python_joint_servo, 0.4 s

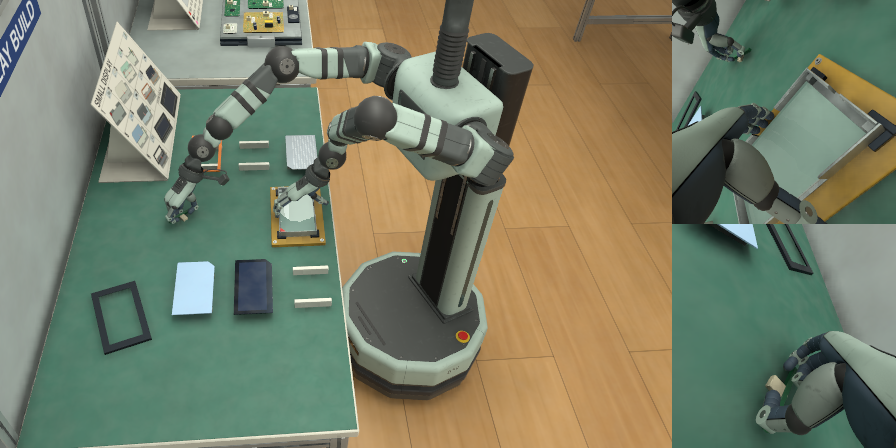R joints 104 13 22 57 7 -16 -36, 692 -191 808, -1 -1 -100, 95 32 -2, 17, tips 14 19 91, 14 60 91, 5 37 62, -8 34 56. L joints 121 -12 55 111 48 14 10, 400 -74 824, -11 6 -99, -94 33 12, 81, tips 12 26 93, 18 -106 93, 3 -107 94, -10 -107 91. Torso joints 670. Base. Camera 912 1007 2004, -35 -60 -72, -89 46 4
right.servo_j([1.818, 0.223, 0.391, 0.987, 0.118, -0.277, -0.630])
right.gripper.move(0.017)
right.move_thumb(0.014, 0.019, 0.091)
right.move_index(0.014, 0.060, 0.091)
right.move_middle(0.005, 0.037, 0.062)
right.move_ring(-0.008, 0.034, 0.056)
left.servo_j([2.112, -0.214, 0.962, 1.939, 0.836, 0.252, 0.181])
left.gripper.move(0.081)
left.move_thumb(0.012, 0.026, 0.093)
left.move_index(0.018, -0.106, 0.093)
left.move_middle(0.003, -0.107, 0.094)
left.move_ring(-0.010, -0.107, 0.091)
torso.move(0.670)
base.move(0.000, 0.000, 0.000)

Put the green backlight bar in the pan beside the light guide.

right.servo_j([1.811, 0.223, 0.390, 0.983, 0.114, -0.273, -0.631])
left.servo_j([2.156, -0.186, 0.987, 1.953, 0.841, 0.212, 0.174])
left.move_thumb(0.012, 0.027, 0.093)
left.move_index(0.018, -0.107, 0.092)
left.move_middle(0.003, -0.106, 0.095)
left.move_ring(-0.011, -0.107, 0.091)
